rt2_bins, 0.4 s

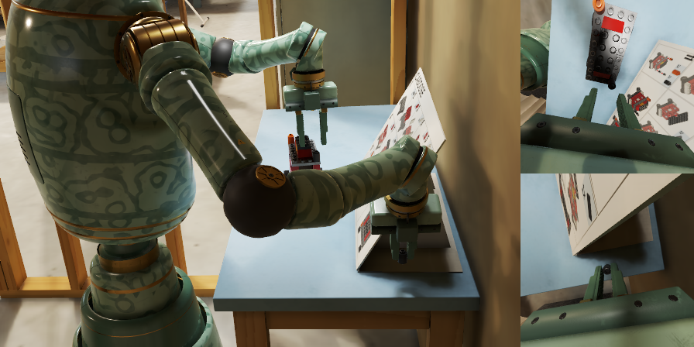R 415 -390 812, 16 28 -95, 88 -47 1, 15. L 432 -17 890, -3 -10 -99, 94 -34 1, 36. Base. Camera -152 -1217 1440, 32 85 -42, 92 -39 -8

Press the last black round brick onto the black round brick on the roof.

0 100 163 173 128 127 139 255 60 108 117 139 124 128 117 128 128 128
